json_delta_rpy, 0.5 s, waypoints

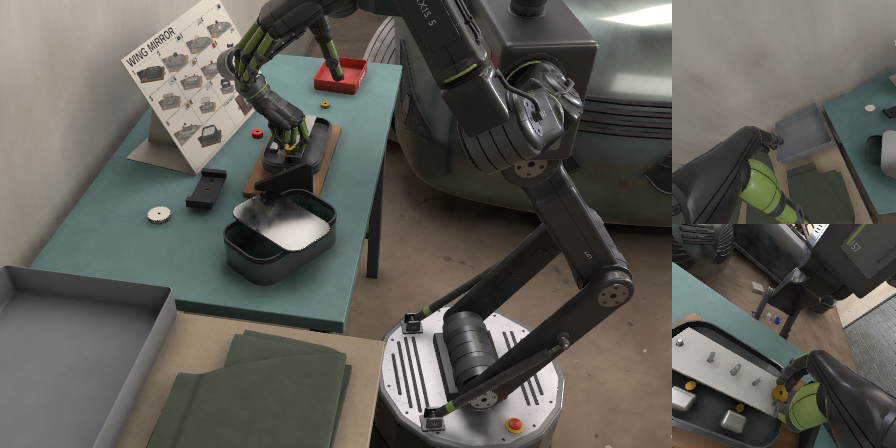R 468 -148 897, 0 1 -100, -94 35 1, 18, tips 16 34 123, 24 68 125, 6 66 124, -9 40 62, -21 39 56. L 460 383 1352, 0 0 -100, -100 0 0, 96, tips 15 12 123, 21 -106 124, 4 -106 125, -13 -107 122, -28 -104 102. Base. Camera 474 1226 1791, -7 -77 -63, -100 8 1

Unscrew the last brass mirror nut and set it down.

{"right": {"position": {"x": -2.7, "y": 2.9, "z": 1.4}, "rotation": {"roll": -0.2, "pitch": 0.0, "yaw": 64.0}, "grip": 0.02, "thumb": {"thumb_x": 1.0, "thumb_y": 18.0, "thumb_z": -7.0}, "index": {"index_x": -0.8, "index_y": -8.6, "index_z": -2.0}, "middle": {"middle_x": 0.0, "middle_y": -8.8, "middle_z": -3.0}, "ring": {"ring_x": -0.3, "ring_y": 0.9, "ring_z": -4.8}, "little": {"little_x": -0.2, "little_y": 0.5, "little_z": -3.2}}, "left": {"position": {"x": -1.0, "y": -0.1, "z": 0.5}, "rotation": {"roll": 0.0, "pitch": -0.1, "yaw": 0.0}}}
